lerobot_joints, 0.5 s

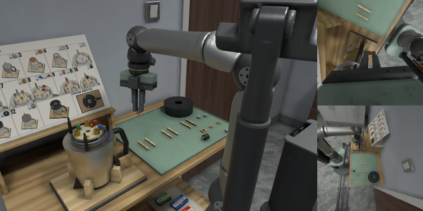R joints -19 -8 -8 100 6 90 70, 369 84 244, -6 11 -99, -86 -52 0, 11. Torso joints 310. Base. Camera -242 484 620, 70 -56 -45, -62 -78 0
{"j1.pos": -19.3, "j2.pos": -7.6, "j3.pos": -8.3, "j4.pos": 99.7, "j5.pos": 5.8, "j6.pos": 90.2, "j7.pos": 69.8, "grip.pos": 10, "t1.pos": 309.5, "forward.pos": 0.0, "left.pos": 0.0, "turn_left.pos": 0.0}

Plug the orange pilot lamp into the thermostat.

{"j1.pos": -31.7, "j2.pos": -4.4, "j3.pos": 11.5, "j4.pos": 92.6, "j5.pos": -16.5, "j6.pos": 89.0, "j7.pos": 82.1, "grip.pos": 0, "t1.pos": 309.5, "forward.pos": 0.0, "left.pos": 0.0, "turn_left.pos": 0.0}
